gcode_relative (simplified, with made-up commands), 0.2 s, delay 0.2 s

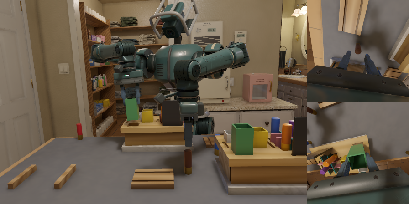R 502 -10 203, 3 9 -100, 42 -91 -7, 43. L 617 267 122, 0 -1 -100, -91 -41 1, 41. Base. Camera 1238 494 365, -86 -47 -18, -47 88 -4

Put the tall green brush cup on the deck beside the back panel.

T1 G91 G1 X0.0 Y0.0 Z0.0 A0.0 B0.0 C0.0 S33.3
